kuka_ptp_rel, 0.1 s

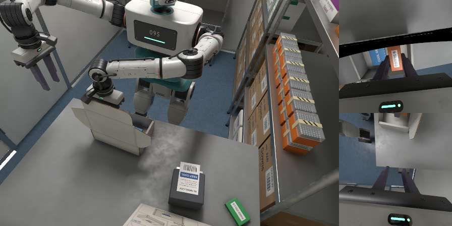R joints 123 40 -111 78 114 -97 -57, 516 -272 237, 0 0 -100, 100 3 0, 43. L joints 102 0 -101 69 104 -85 68, 487 -46 98, 0 0 -100, 1 -100 0, 39. Torso joints 336. Base. Camera 906 330 786, -62 -18 -77, -36 93 7

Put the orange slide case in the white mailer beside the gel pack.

R: PTP_REL {A1 0.08, A2 0.08, A3 0.01, A4 0.18, A5 0.00, A6 0.00, A7 0.10}
L: PTP_REL {A1 -2.05, A2 -0.10, A3 -0.92, A4 0.13, A5 -1.62, A6 1.67, A7 0.35}
L: GRIP(32.5)
